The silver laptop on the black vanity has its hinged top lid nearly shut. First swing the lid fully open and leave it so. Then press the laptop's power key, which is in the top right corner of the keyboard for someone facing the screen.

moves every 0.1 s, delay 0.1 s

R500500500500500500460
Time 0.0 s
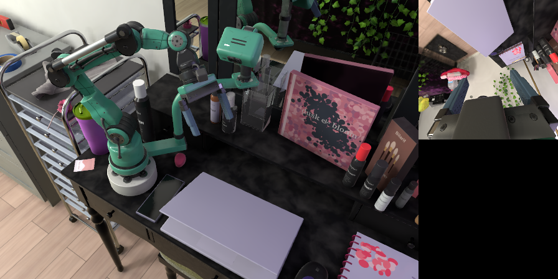C545 R505617380537580452582496557076

R500502498501502498460
R500504494503505494460
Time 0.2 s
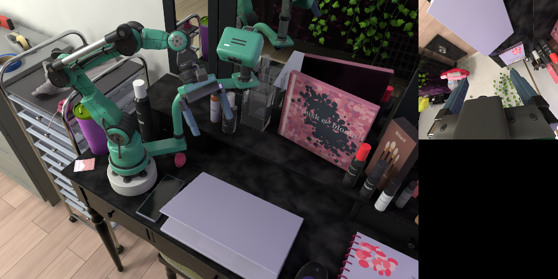C545 R505617380537580452583495556073

R501509487507510487460
R501515480511516479473
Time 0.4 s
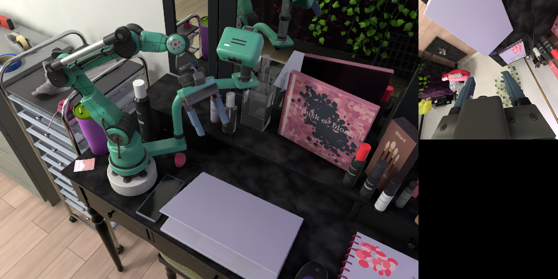C545 R505618379539579453584490553040

R501520474516520473500
R502522471521522470500
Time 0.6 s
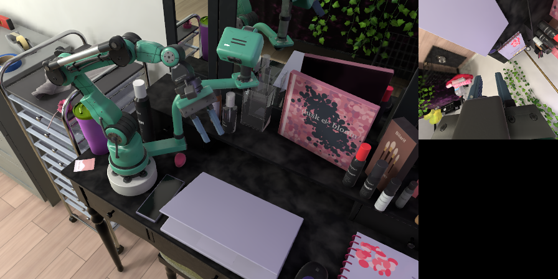C545 R505623373548575455587466536024

R502524469526522469500
R502524470528521470500
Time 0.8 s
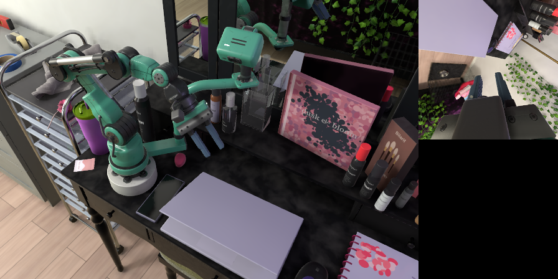C545 R505626368556572459583448521024

R502524471531520472500
R502524472534518474500
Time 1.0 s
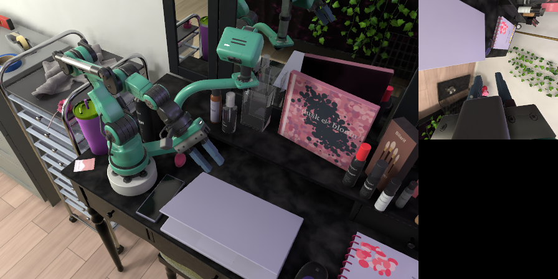C545 R506633360567566466568427490024

R502524474536516476500
R502523475537514478500
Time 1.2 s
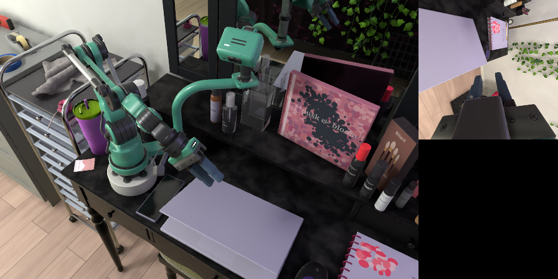C545 R506636356572563472556422471024

R502524476540513481500
R501525478541512484500
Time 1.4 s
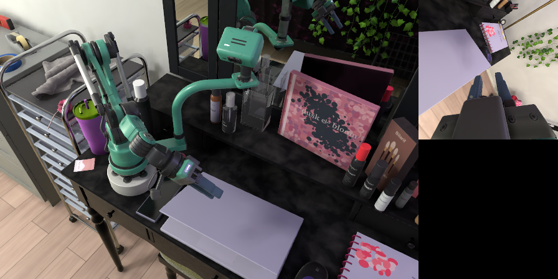C545 R507642350581556483537429439024

R501526478543511486500
R502526479543509489500
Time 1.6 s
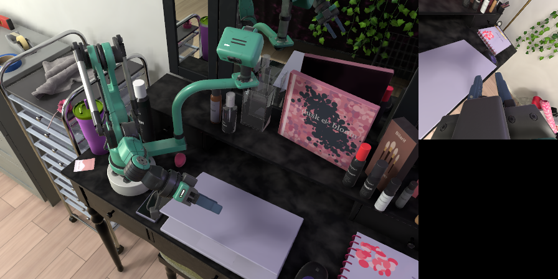C545 R507648345586551493524448418024

R502527480544507492500
R502528481545506495500
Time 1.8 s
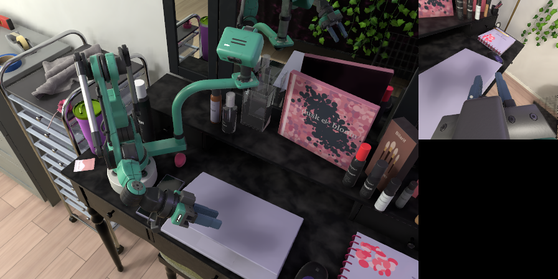C545 R507653341589546504517474405024

R501528482546505498500
R502528484546504501500
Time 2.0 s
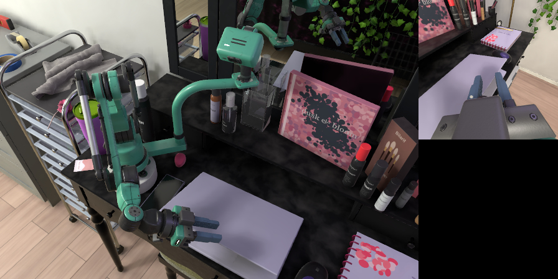C545 R507659338590541515514506401024

R502529486546502503500
R502529488545501506500
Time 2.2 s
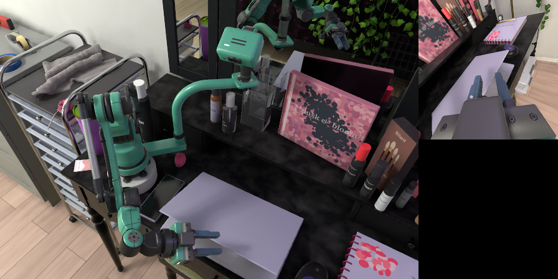C545 R508665335590536526512537408024

R502530490545500509500
R502531492545499512500
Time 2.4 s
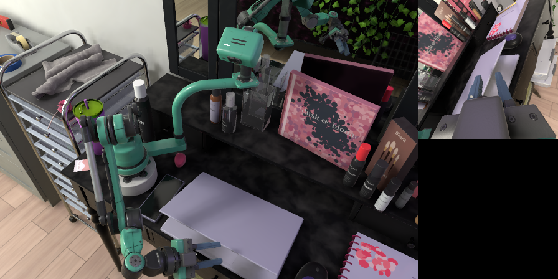C545 R508671333588531537509565425024

R503530495542497513500
R503530498541496515500
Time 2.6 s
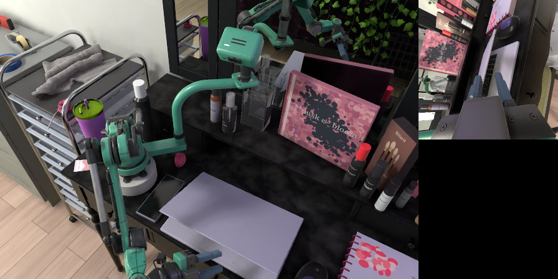C545 R509677332584526547503585448024

R503525501534496514500
R502517502523497511500
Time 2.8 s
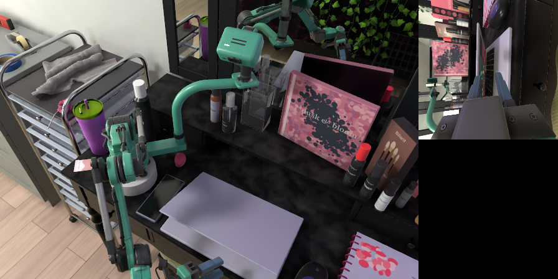C545 R509682332580521556495596471024

R501509501513499507500
hold
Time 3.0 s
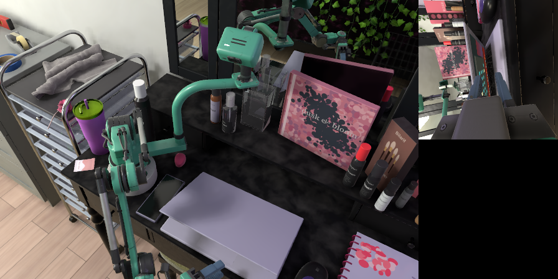C545 R510685332579519559490598481024

R500501500501500501500
hold
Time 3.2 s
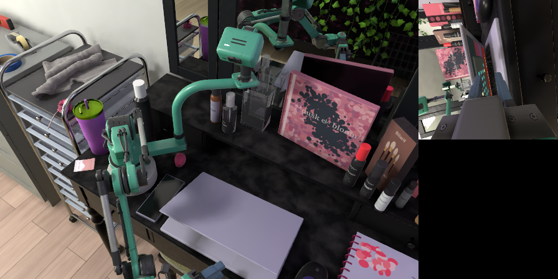C545 R510685332578519559490598482024

hold
R503501502
R507501505
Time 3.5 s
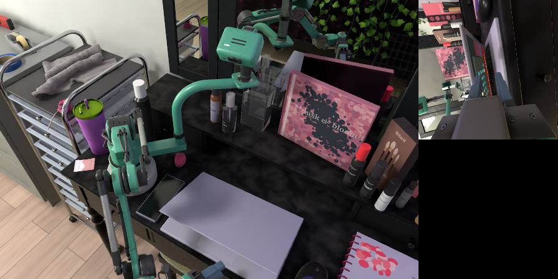C545 R510685332578519559490598482024

R515503511
R524505517
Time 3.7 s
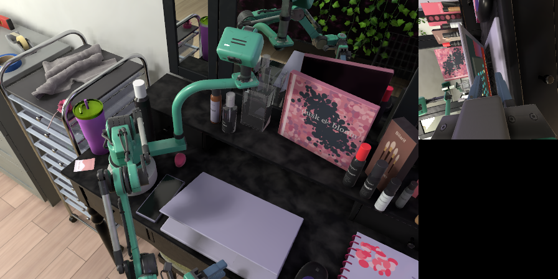C545 R513685334578519559490598482024

R529507522
R531508524
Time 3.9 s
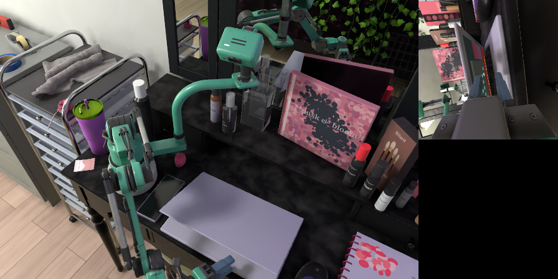C545 R518687339578519559490598482024

R526506520
R518504513500500500526
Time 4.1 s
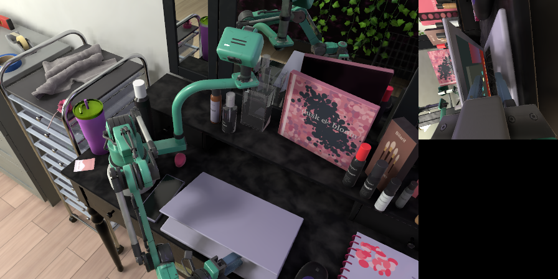C545 R523688342578519559490598482024

R510502507499500501500
R505500505497500502535
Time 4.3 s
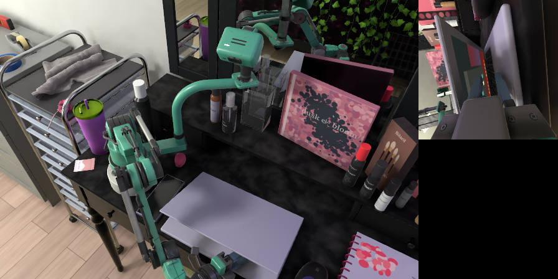C545 R526688344578520559489598482023

R502498504494500504500
R502502504490501506534
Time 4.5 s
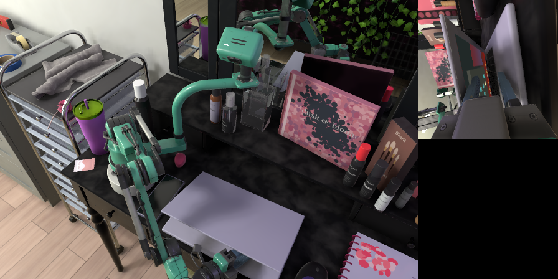C545 R527686345578521559489597480040

R503504505486502508500
R504505506483504510531
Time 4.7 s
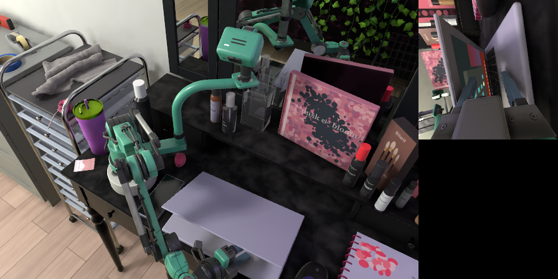C545 R527685346578528556485595473049

R504506507481506510500
R505508507480506510500
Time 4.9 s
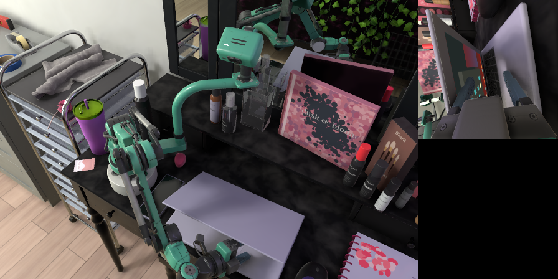C545 R528685347578536551480592465055

R504510507479506509500
R504513506479506509506
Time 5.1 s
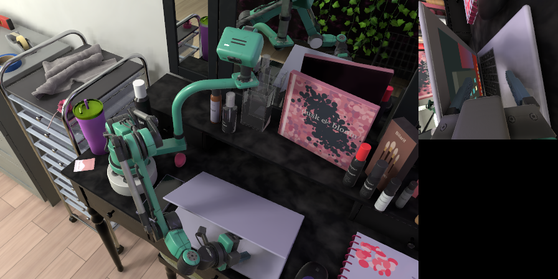C545 R529684349578548541474584453064

R503516504479506509500
R502519502479505509491
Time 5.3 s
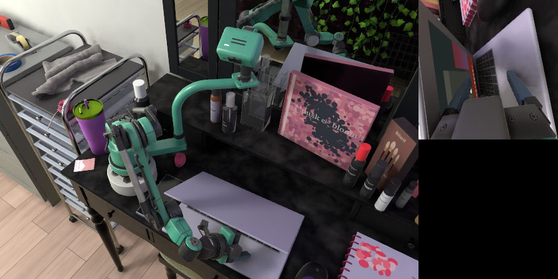C545 R529685349577554534470578445063

R501519500480505509500
R501518500482504508493
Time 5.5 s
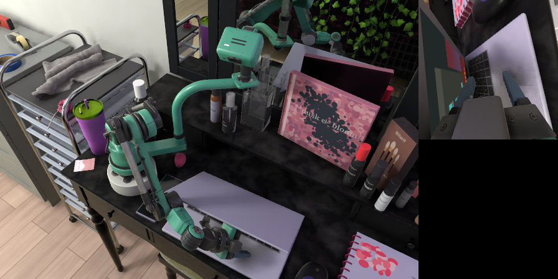C545 R529687350574563521463565434048

R500519498481503509500
R500517497482501510494
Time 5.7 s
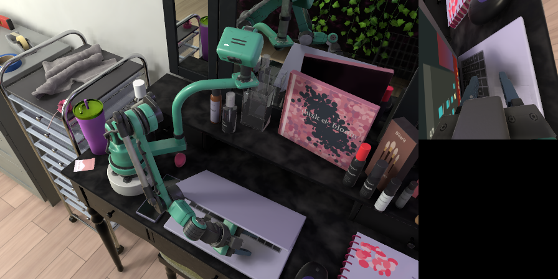C545 R529689350572569511459555428035

R499518495482501511500
R499517494483501512500
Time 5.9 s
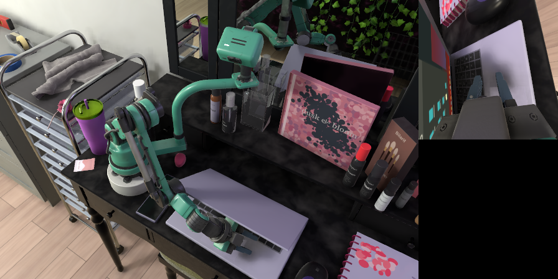C545 R529690349568573502455544422024

R498518493483500513500
R498519493482500513500
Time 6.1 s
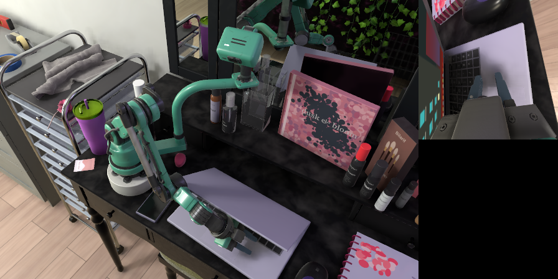C545 R529691349563578494453532418023

R499519493482500514500
R500519494483500516500
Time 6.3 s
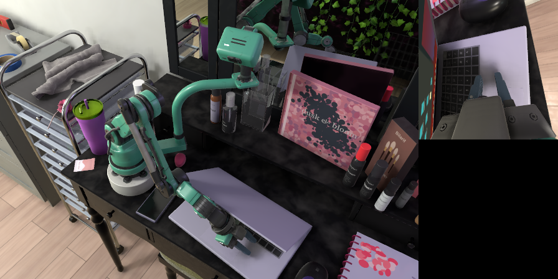C545 R528691349560579488451524416023

R500500500500500500496
hold
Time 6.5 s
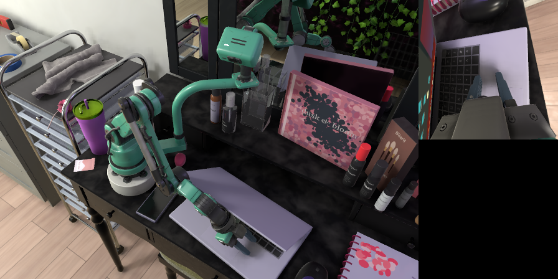C545 R528691349559580487451522415032

hold
hold
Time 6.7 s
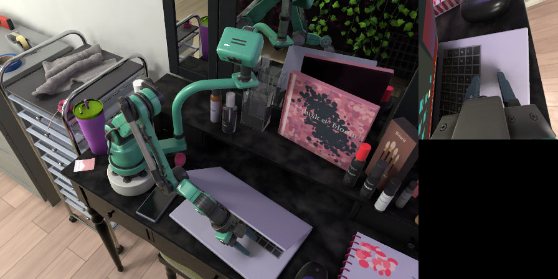C545 R528691349560579488452523416030

hold
R500499500504501498500
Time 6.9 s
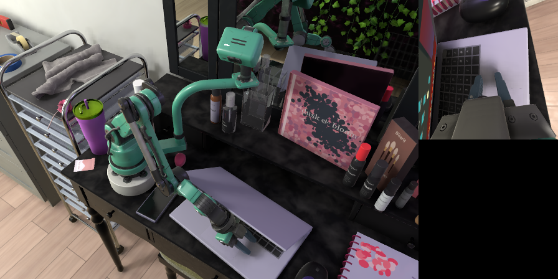C545 R528691349560579488452523416022

R500498500509501495505
R501498498513503492500
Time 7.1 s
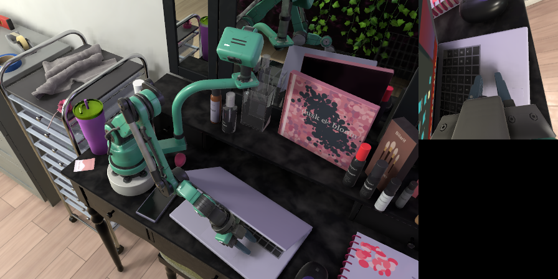C545 R528691349562578492452530418022

R503498497514505491515
R505498497515507491500
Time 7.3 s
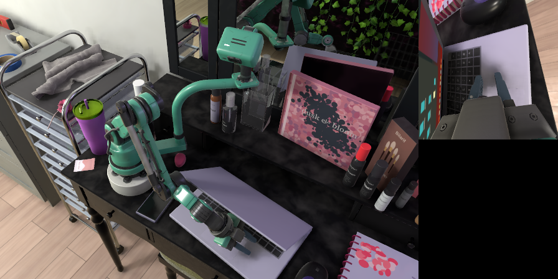C545 R529690349567574497451541423026

R507498497516508491523
R510500498516508491500
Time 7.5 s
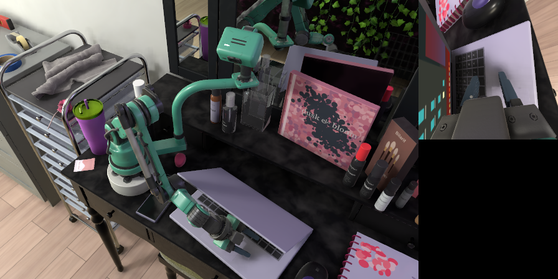C545 R530689348571570501451552430045

R513502500515507491512
R519500505515505489500
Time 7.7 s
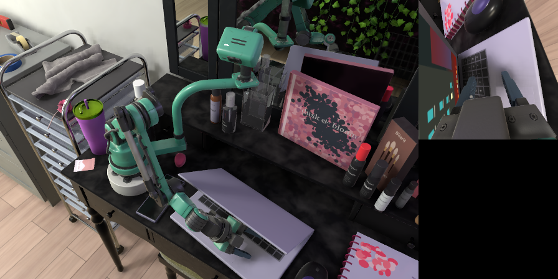C545 R531687348575566504450561438054

R524502508515504488500
R521503510513503489500
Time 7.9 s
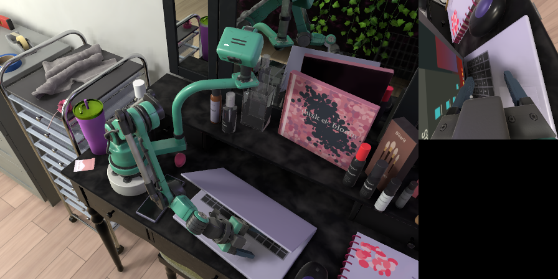C545 R534687349579560507453568444055

R515505509509502492514
R509507507504501496500
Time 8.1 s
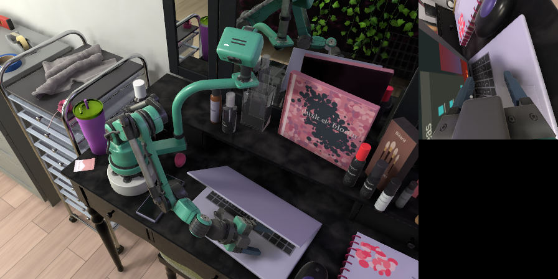C545 R537685351584553510458576451062

R508511506500500500514
R509511507498501502500
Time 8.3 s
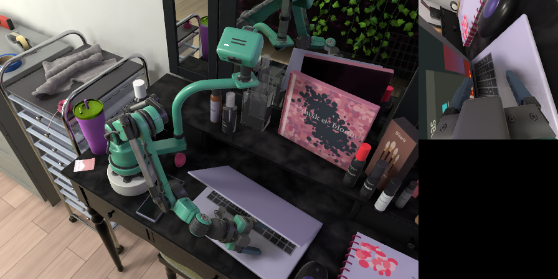C545 R538685351585553508458576450068

R500500500501500500500
R499500499
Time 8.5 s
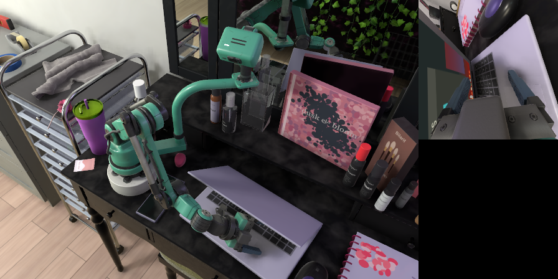C545 R538684351584554507456574449074

hold
R501503501501500499491
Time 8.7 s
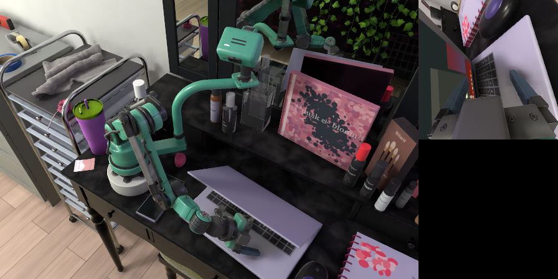C545 R537684351584553508457575450074

hold
R501502501
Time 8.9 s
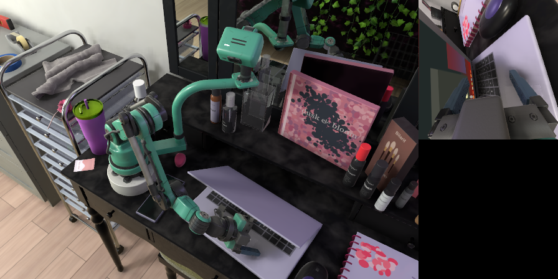C545 R537684351585552508458575450074

R501501501
R501500500501500500500
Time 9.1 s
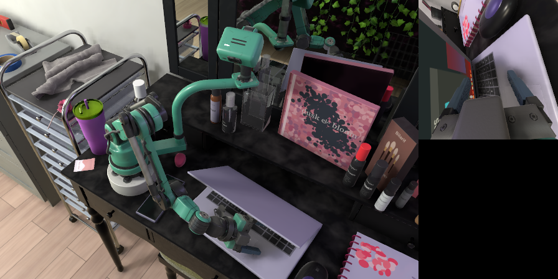C545 R537684351585552508458576450066

hold
R500499500
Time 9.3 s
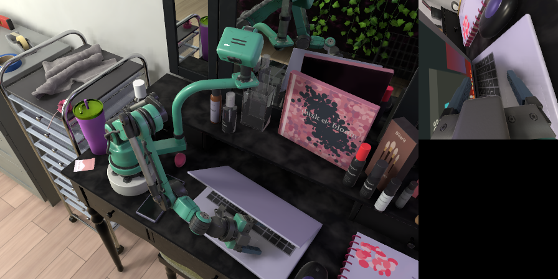C545 R538684351585552508458576451066

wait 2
R501500500502499499491
R502501500503498498500
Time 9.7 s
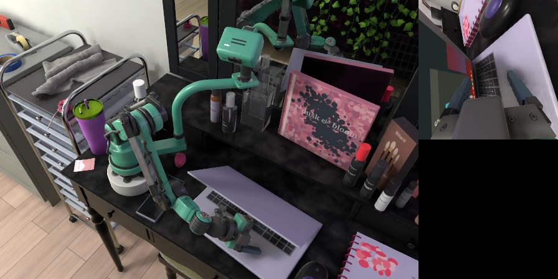C545 R538684351585552508458576451066

R506501501506497496500
R510501503507497496500
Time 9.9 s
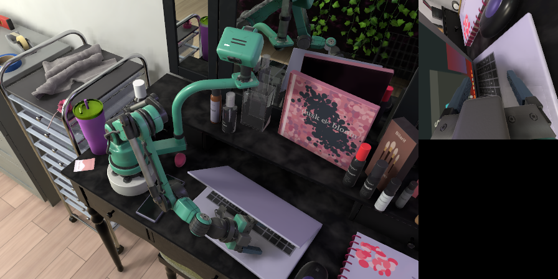C545 R538684351586551511460578452066

R512500505506498497500
R513500506504499498500
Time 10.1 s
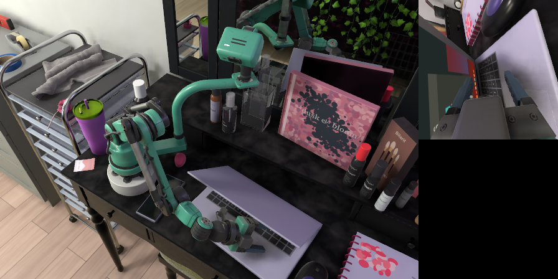C545 R541685352587547516463582456057

R510502504
R506504503
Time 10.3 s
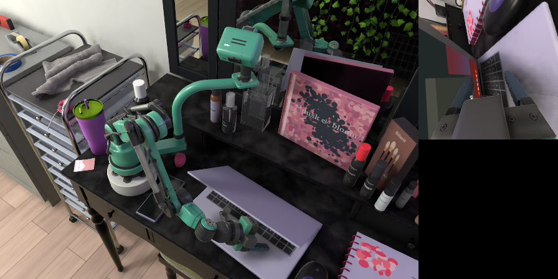C545 R543685353587546517465583458057

R503505501
R501506501
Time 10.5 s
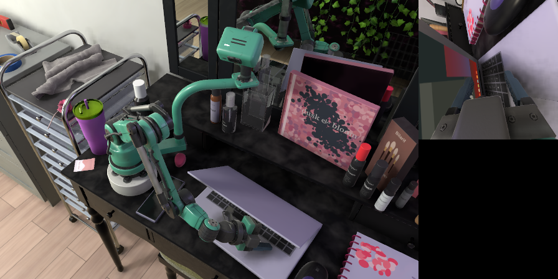C545 R544685353587546517465583458056

R501506501
hold
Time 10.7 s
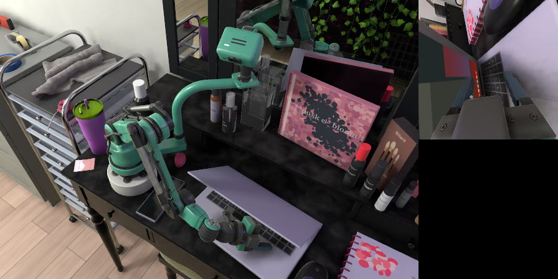C545 R544685353587546517465583458054

hold
R502505502499500502509
R503504503496500503513
